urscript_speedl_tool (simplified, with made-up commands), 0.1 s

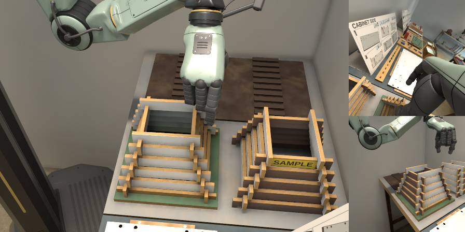R 69 540 538, 9 99 -3, -23 -1 -97, 38, tips 19 17 149, 20 95 150, 8 52 89, -13 48 80. Base. Camera 818, -2 73 69, 100 2 0

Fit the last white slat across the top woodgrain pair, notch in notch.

speedl(in_tool([0.046, -0.012, 0.001, 0.00, 0.00, 0.00]), a=5)
rq_move(171)
set_thumb([0.000, 0.000, 0.000])
set_index([0.000, 0.000, 0.000])
set_middle([0.000, 0.000, 0.000])
set_ring([0.000, 0.000, 0.000])
set_base([0.000, 0.000, 0.00])
